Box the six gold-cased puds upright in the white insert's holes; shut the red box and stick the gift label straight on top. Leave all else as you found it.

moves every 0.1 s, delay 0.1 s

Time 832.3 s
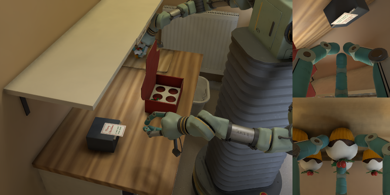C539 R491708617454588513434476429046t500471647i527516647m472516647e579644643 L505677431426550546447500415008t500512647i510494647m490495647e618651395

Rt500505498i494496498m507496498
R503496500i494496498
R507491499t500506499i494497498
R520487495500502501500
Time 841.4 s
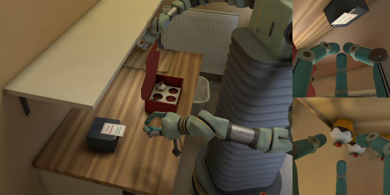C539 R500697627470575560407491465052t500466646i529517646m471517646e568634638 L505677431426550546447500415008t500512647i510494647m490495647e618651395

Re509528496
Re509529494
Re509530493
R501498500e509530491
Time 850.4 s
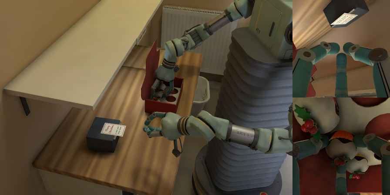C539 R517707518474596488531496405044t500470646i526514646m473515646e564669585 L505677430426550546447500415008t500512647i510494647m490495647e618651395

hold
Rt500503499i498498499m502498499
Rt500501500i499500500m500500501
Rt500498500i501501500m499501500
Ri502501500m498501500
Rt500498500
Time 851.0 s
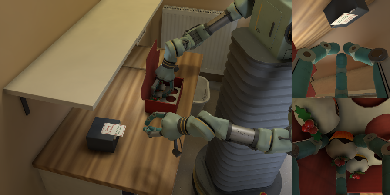C539 R517707518474596488531496405047t500468646i527515646m472516646e564669585 L505677430426550546447500415008t500512647i510494647m490495647e618651395

Rm500500499
R501494501
R501485501
R502471502
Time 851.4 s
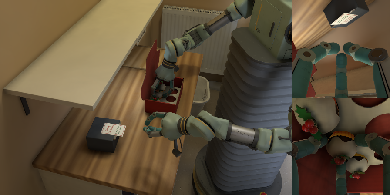C539 R517705518474596488531496405049t500467646i528515646m472516645e564668585 L505677430426550546447500415008t500512647i510494647m490495647e618651395

R504458504500501501500m500500501
R511455514500502503500m499500501
R521462530500504506500t500499500i501501500m499501501
R530474546499505508500e506493548
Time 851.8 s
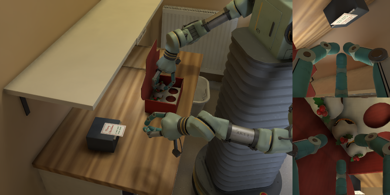C539 R519693521471595488529497404049t500467646i528515646m472516646e559662590 L505677430427550546447500415008t500512647i510494647m490495647e618651395

R534482556499506509500e515499557
R536489561499507510500
R536493562499507510500m499500500
R533498563499507510500
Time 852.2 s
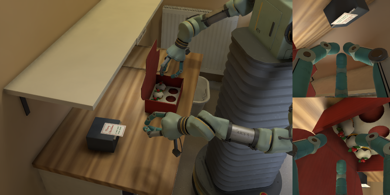C539 R530688540459591489522498402051t500466646i529516646m471517646e565662610 L505677431426550546447500415008t500512647i510494647m490495647e618651395

R525502565499507510500e544505561
R511505565500507509500e548504558
R493507564500506508500
R474506559500505507500
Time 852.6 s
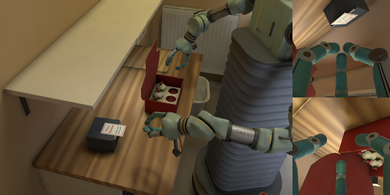C539 R534690560449586492515499401051t500466646i529516646m471517646e580663629 L505677430426550546447500415008t500512647i510494647m490495647e618651395

R458506552500504507500
R448506544500504506500
R442506538500503506500
R440506535500503506500
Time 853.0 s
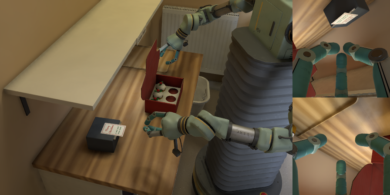C539 R519692576444582494510500401051t500466646i529516646m471517646e586659639 L505677431426550546447500415008t500512647i510494647m490495647e618651395

R441506535500503506500
R443506538500504506500
R444506541499504506500
R445506542499504505500
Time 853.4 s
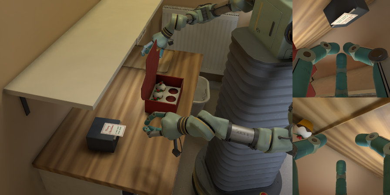C539 R499694588439579496506500400051t500466646i529516646m471517646e585657639 L505677431426550546447500415008t500512647i510494647m490495647e618651395

R446507543499503505500
R451505539500503505500
R459504533500503505500
R472503522
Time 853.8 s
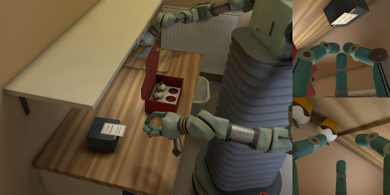C539 R482697601434576498503500400051t500466646i529516646m471517646e582656637 L505677431427550546447500415008t500512647i510494647m490495647e618651395

R485501512
hold
hold
hold
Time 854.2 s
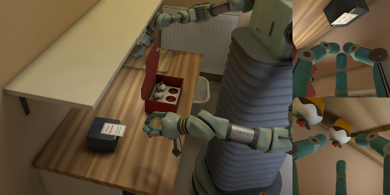C539 R478697604433574499502500400051t500466646i529516646m471517646e581656636 L505677431426550546447500415008t500512647i510494647m490495647e618651395

hold
hold
R501499499
R501499498
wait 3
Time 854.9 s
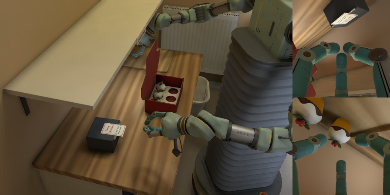C539 R478697603433574499502500400051t500466646i529516646m471517646e581656636 L505677431426550546447500415008t500512647i510494647m490495647e618651395

hold
R495504501500500494500t500494500i506504500m495503500
R488509501500500489500
R482513501500500484500
R480515501500500482500
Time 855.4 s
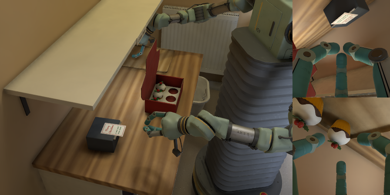C539 R476699604439579499502500400061t500461647i534519646m467519646e575655632 L505677431426550546447500415008t500512647i510494647m490495647e618651395

R479515500500500481500
R480514501500500482500
R483511500501500485500
R489509500501500488500
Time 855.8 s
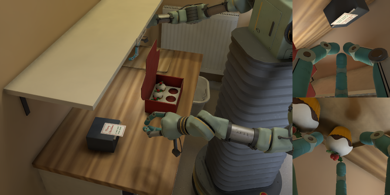C539 R469705604456590499502499400064t500460647i535520646m465520646e563650619 L505677431427550546447500415008t500512647i510494647m490495647e618651395

R494504500500500492500
R499501501500500496500
R501499501
hold
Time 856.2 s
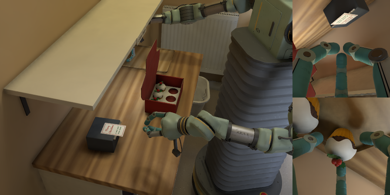C539 R467707604465593499502500400064t500460647i535520646m465520646e558648614 L505677431426550546447500415008t500512647i510494647m490495647e619651395

hold
hold
Rt500505500i496498500m504498500
hold
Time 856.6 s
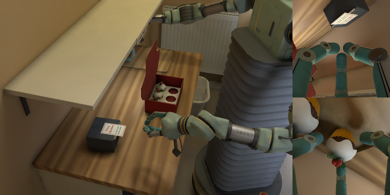C539 R467707604464593499502500400062t500461647i534520646m466519646e558648614 L505677431426550546447500415008t500512647i510494647m490495647e619651395

Rt500505500m504498500
Rt500505500i496498500m504498500
Rt500505500m504498500
Rt500505500i497498500m504498500
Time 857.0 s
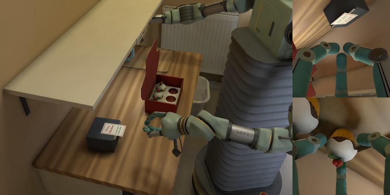C539 R467707604464593499502500400051t500468647i530517646m471517646e558648614 L505677431426550546447500415008t500512647i510494647m490495647e619651395

Rt500499500i497498500m499500500
Ri497498501m499500500
Ri497498501
Ri496498500
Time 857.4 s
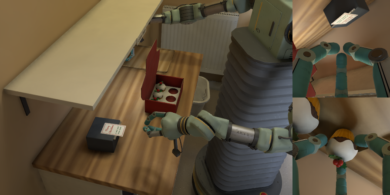C539 R467707604464593499502500400050t500466647i526515647m470517647e558648614 L505677431426550546447500415008t500512647i510494647m490495647e618651395

Ri495497500
Rt500503499i496498498m504498499
Rt500507498i493496497m508496498
hold
R503495500500500501500m508496498
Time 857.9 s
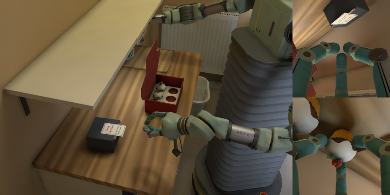C539 R467708604464593499502500400046t500468646i524514646m471517647e558648614 L505677431426550546447500415008t500512647i510494647m490495647e618651395

R507490499500500504500
R519488496500497505500
R536490491499493506500
R552492487499489505500
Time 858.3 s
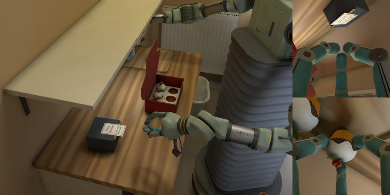C539 R469705603461592499503500400046t500468646i524513646m471517647e563650621 L505677431427550546447500415008t500512647i510494647m490495647e619651395

R564494484499486505500
R570495482499485505500
R573496481499484504500
R573496479498484504500e546500539
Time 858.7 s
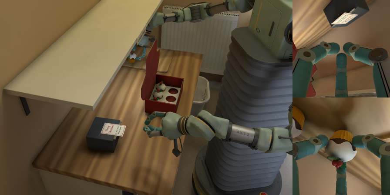C539 R489703598456589492518500402045t500469646i524513646m472517646e579653637 L505677431426550546447500415008t500512647i510494647m490495647e618651395

R571493476499483503500e541496534
R567490472499482503500e533494527
R561484465500480501500e520492518
R554480458500479500500
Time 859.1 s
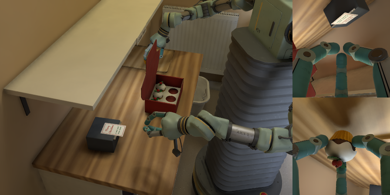C539 R511701590454587483536500407045t500469646i524513646m472517646e592651648 L505677431426550546447500415008t500512647i510494647m490495647e618651395

R548476451501478498500
R543473448501478497500
R540471446502478497500
R537472444502477497500
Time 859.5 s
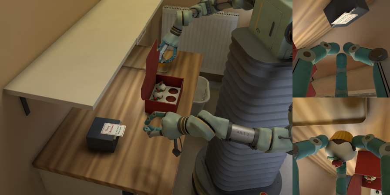C539 R527694574461588474557501418044t500469646i524513646m472517646e589650647 L505677431427550546447500415008t500512647i510494647m490495647e618651395

R532475441502477497500t500504499i494498498m506496498
R524479437502476497500
R512485433503476497500e452510448
R501490430503476498500
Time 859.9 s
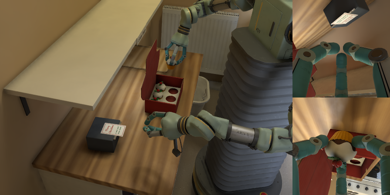C539 R537687555472590467576500435044t500469646i523514646m472516646e576651636 L505677431426550546447500415008t500512647i510494647m490495647e618651395

R492495429503477498500
R489497428502478499500
R487498428502478499500
R487499429502478499500e468504428 L502498501
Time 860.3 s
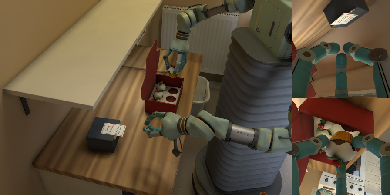C539 R535685531483592464590500457044t500469646i523514646m472516646e562653614 L505677430427550546447500415008t500512647i510494647m490495647e618651395

R487499429502478499500e473502426
R488502432502479499500e480502427
R489511439502481500500
R492523452501485500500
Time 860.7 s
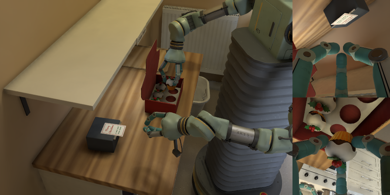C539 R531686508493593464598500480044t500469646i523514646m472516646e554654591 L505677430426550546447500415008t500512647i510494647m490495647e618651395

R495536471
R499543488500496500500
R500540498
R501532501
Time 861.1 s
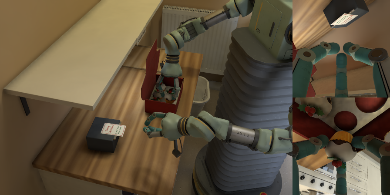C539 R529698498498594465600499491044t500469646i523514646m472516646e557661582 L505677430426550546447500415008t500512647i510494647m490495647e619651395

R501523501i495498499m506496498
R501516501
hold
hold
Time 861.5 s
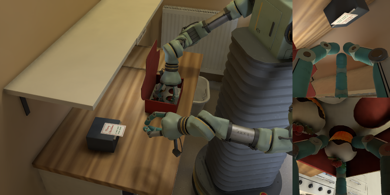C539 R529706498497593464600499491044t500469646i523514646m472516646e560664582 L505677431426550546447500415008t500512647i510494647m490495647e618651395

hold
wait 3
R501498502
R501498503
hold
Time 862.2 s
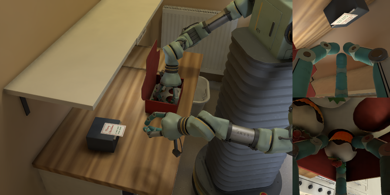C539 R529706498497593465600499491043t500469646i523514646m472516646e560664582 L505677430426550546447500415008t500512647i510494647m490495647e618651395

hold
hold
Rt500503499i496498499m505497498
Rt500501499i498499499m502499499
Rt500499500i501500500m499500500
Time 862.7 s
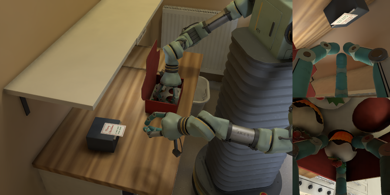C539 R529706498497593465600500491044t500469646i523513646m472516646e560664582 L505677430426550546447500415008t500512647i510494647m490495647e618651395

Rt500498500i501501500m498501500
Ri502501500
R501492501t500499500i501501500
R501482501e495494498
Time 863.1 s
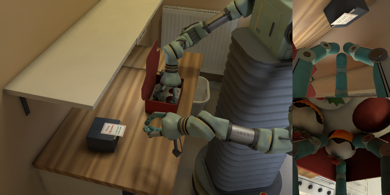C539 R529706498497593465600500491047t500467646i525514646m471516646e560664582 L505677430426550546447500415008t500512647i510494647m490495647e618651395

R502467504500501501500t500501500
R503455509501502502500m501500500
R506456525502507504500t500500501i503502500
R511467545504513507500i504502500
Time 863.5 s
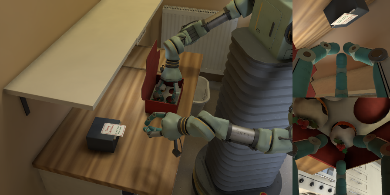C539 R529696500495594465599501490048t500468646i525515646m471517646e556658585 L505677430427550546447500415008t500512647i510494647m490495647e618651395

R515480562506518510500t500499500e503488552
R517487570507520512500t500499500m500500501
R518490572507521512500
R517493573507521512500
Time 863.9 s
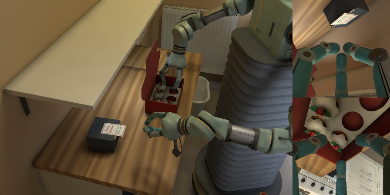C539 R533689519479594473595513471051t500467646i529517646m471517647e557654603 L505677431427550546447500415008t500512647i510494647m490495647e619651395

R516496572507522512500
R515501572507522512500e520492549
R508503572507521512500e524495547
R499505572507520511500e528498547
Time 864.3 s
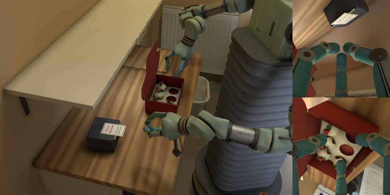C539 R537688542461591488583529451051t500466647i529517646m471517647e563650620 L505677430426550546447500415008t500512647i510494647m490495647e618651395

R486504570506517510500
R475505567505515508500
R464505563504513507500
R457506560504511506500
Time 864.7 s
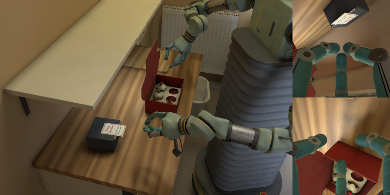C539 R532690565450587502568540439051t500466647i529517646m471517647e573648634 L505677431426550546447500415008t500512647i510494647m490495647e618651395

R453506556504510506500
R450506554504509506500
R449506552503509506500
R448506552503509506500
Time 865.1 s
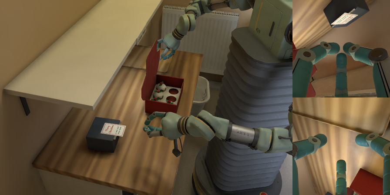C539 R516693583446583511558547433051t500466647i529517646m471517647e578645641 L505677431426550546447500415008t500512647i510494647m490495647e618651395

R449506553503510506500
R450506554503510506500
R451506554503510506500
R451506554503509506500
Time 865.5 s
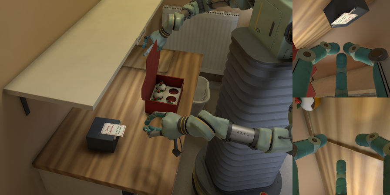C539 R498695601442579520547552429051t500466647i529517646m471517647e578644642 L505677431426550546447500415008t500512647i510494647m490495647e618651395

R457505548503508506500
R465504539503507505500
R477502526
hold
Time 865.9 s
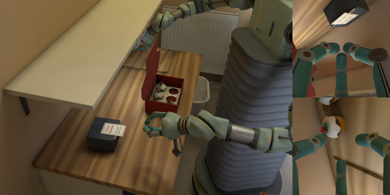C539 R484697616440575528538557427051t500466647i529517646m471517647e577644641 L505677431427550546447500415008t500512647i510494647m490495647e618651395

hold
hold
hold
hold
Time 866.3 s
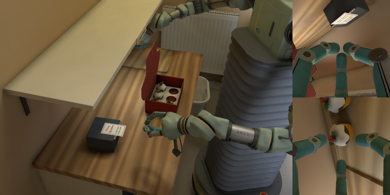C539 R482697618440575529537558427051t500466647i529517646m471517647e576644640 L505677431427550546447500415008t500512647i510494647m490495647e618651395

hold
hold
R501499499
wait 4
R501498499e501511494
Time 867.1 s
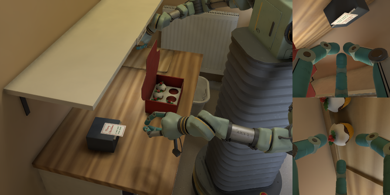C539 R482697618440575529537558427051t500466647i529517646m471517647e576645640 L505677431426550546447500415008t500512647i510494647m490495647e618651395

Re503519491
Re505526488
Re506528487
Re506529485
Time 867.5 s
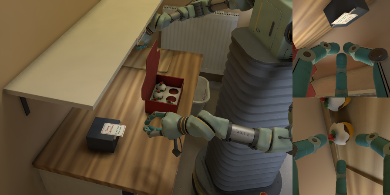C539 R482697618440575529537558427051t500466647i529517646m471517647e578651638 L505677431426550546447500415008t500512647i510494647m490495647e618651395

Re506529483
Re505528481
Re505528479
Re504527477
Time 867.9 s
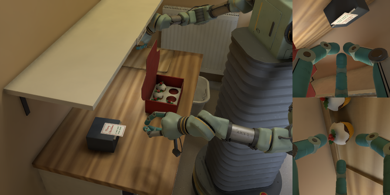C539 R482697618440575529537558427051t500466647i529517646m471517647e580660633 L505677431426550546447500415008t500512647i510494647m490495647e618651395

hold
hold
hold
hold
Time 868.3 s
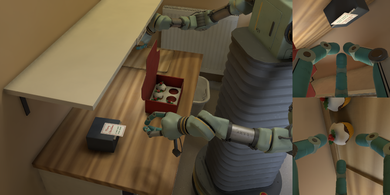C539 R482697618440575529537558427051t500466647i529517646m471517647e581665629 L505677431426550546447500415008t500512647i510494647m490495647e618651395

R493506504497501493500t500498500i502501500m498501500
R485514508493501486500t500494500i505503500m494503500
R477519511490500480500t500494500i505503500
R476521511489500478500
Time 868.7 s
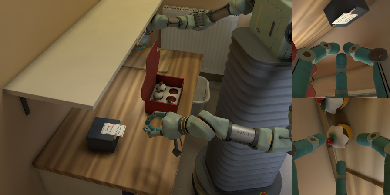C539 R479701620450583525542549424060t500462647i533519646m467519647e575662625 L505677431426550546447500415008t500512647i510494647m490495647e618651395

R479517509490500481500
R485513507492500485500
R492507504495500491500
hold
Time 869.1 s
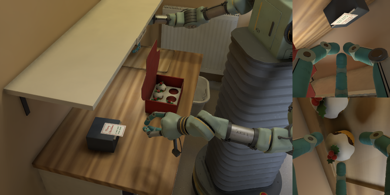C539 R472707622467593516550532420064t500460647i534520646m465520647e563654617 L505677431427550546447500415008t500512647i510494647m490495647e619651395

hold
hold
hold
hold
Rt500505500i496498500m505497500
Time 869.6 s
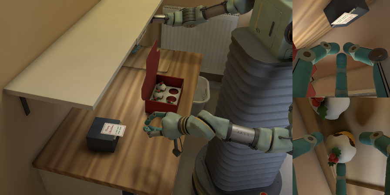C539 R472707622468593516551531420064t500460647i534520646m465520647e562653616 L505677431426550546447500415008t500512647i510494647m490495647e619651395

hold
Rt500505500i496498500m505497500
Rt500505500i496498500m505497500
Rt500505500i496498500m505497500
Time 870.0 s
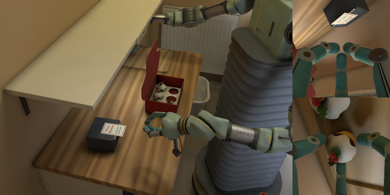C539 R472707622468593516551531420052t500466647i530517646m471517647e562653616 L505677431426550546447500415008t500512647i510494647m490495647e619651395

Rt500505500i496498500m505497499
Rt500499500i496498500m501500499
Ri496498500
Rt500503499i499499500m503498499
